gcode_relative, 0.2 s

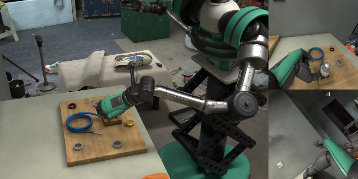R 267 -433 1094, 77 63 0, 59 -72 36, 96, tips 15 -12 123, 21 106 124, 4 106 125, -13 107 122, -28 104 102. L 608 139 901, -8 -58 -81, -99 10 3, 28, tips 15 -17 125, 15 -76 125, 7 -44 69, -10 -40 61, -21 -40 55. Base. Camera 920 1068 1583, -35 -78 -52, -91 41 0

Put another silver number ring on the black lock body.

T2 G91 G1 X11.6 Y9.3 Z-2.3 A-0.6 B-0.1 C8.1 S28.3
T2 M100 (middle) -0.5 0.0 1.4
T2 M100 (ring) 0.0 -0.8 1.3
T2 M100 (little) -0.7 0.3 1.4
